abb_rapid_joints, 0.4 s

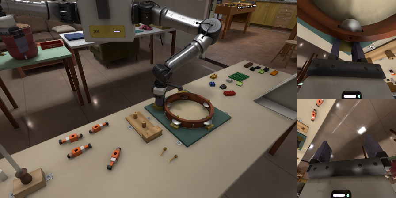R joints 107 50 -93 103 102 -97 53, 512 -258 392, 0 0 -100, 0 -100 0, 94. L joints 74 63 -112 121 63 -64 137, 368 309 51, 0 0 -100, 95 -32 0, 34. Torso joints 348. Base. Camera 1088 254 574, -82 -1 -58, -1 100 0
T_ROB_R: MoveAbsJ [106.5,49.6,-93.3,102.7,102.5,-96.8,53.5], vmax, fine, tool0;
T_ROB_R: g_MoveTo 94.0;
T_ROB_L: MoveAbsJ [74.2,63.4,-112.2,120.7,63.0,-63.6,136.7], vmax, fine, tool0;
T_ROB_L: g_MoveTo 33.5;
Set_torso [347.8];
Set_base [0.0,0.0,0.0];

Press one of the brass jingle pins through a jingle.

T_ROB_R: MoveAbsJ [106.5,49.6,-93.3,102.6,102.4,-96.7,53.4], vmax, fine, tool0;
T_ROB_L: MoveAbsJ [79.2,62.2,-112.4,121.5,67.4,-66.1,128.5], vmax, fine, tool0;
T_ROB_L: g_MoveTo 23.5;
Set_base [0.0,-0.1,0.0];
